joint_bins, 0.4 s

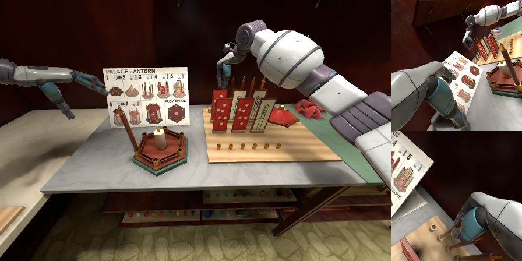R joints 120 33 -61 74 67 -77 16, 968 -162 182, -1 1 -100, 94 34 0, 1, tips 21 41 153, 24 72 155, 9 55 84. L joints 111 82 -61 106 115 -50 -27, 725 395 206, 25 -24 -94, -66 66 -35, 119, tips 22 14 152, 30 -130 154, 6 -130 154. Torso joints 272. Base. Head -1 39. Camera 266 -2 432, 78 -2 -63, -2 -100 0

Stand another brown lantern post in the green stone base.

140 123 133 121 131 116 125 0 128 128 128 128 128 128 128 129 124 128 128 128 128 128 128 128 255 128 128 128 128 128 128 128 128 128 128 128 128 128 128 128
